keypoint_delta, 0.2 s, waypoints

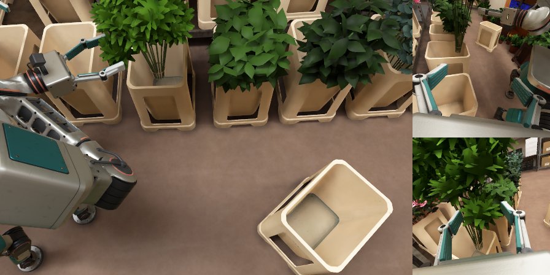R -275 614 516, 83 13 54, 54 5 -84, 93. L -668 654 655, 84 42 -34, -37 0 -93, 144. Camera 1237, -3 92 40, 100 3 0

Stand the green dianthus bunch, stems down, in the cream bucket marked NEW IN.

R500498498510495486492495513 L500500500
